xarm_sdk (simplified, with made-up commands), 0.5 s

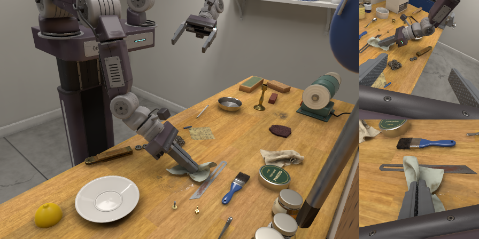R 638 -156 918, 72 32 -61, 41 -91 0, 2. L 382 124 1180, 21 -87 -44, -96 -27 8, 110. Camera 949 -641 1395, -53 69 -49, 77 63 6
right.set_servo_cartesian([638.5, -155.5, 918.0, 179.8, -52.1, 24.2])
right.set_gripper_position(17)
left.set_servo_cartesian([382.1, 123.7, 1180.1, 169.1, -63.6, -64.3])
left.set_gripper_position(850)

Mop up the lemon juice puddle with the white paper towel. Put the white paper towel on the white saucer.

right.set_servo_cartesian([632.4, -144.2, 917.0, 180.0, -52.0, 24.1])
right.set_gripper_position(21)
left.set_servo_cartesian([382.2, 123.8, 1180.1, 169.2, -63.6, -64.4])
